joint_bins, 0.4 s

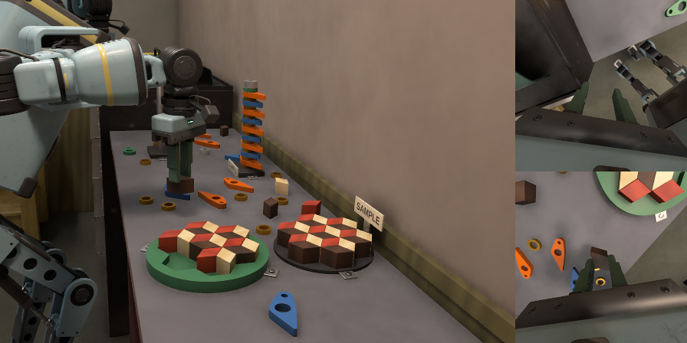R joints 121 138 -83 121 -86 96 53, 129 -613 94, 1 0 -100, -94 -34 -1, 26. L joints 153 41 -92 133 120 -88 31, 326 140 201, 0 0 -100, -87 -49 -1, 43. Torso joints 351. Base. Camera -400 -1413 401, 65 70 -30, 75 -66 5

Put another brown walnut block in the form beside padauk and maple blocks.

128 133 126 71 121 129 87 52 128 128 128 128 128 128 128 100 127 128 128 128
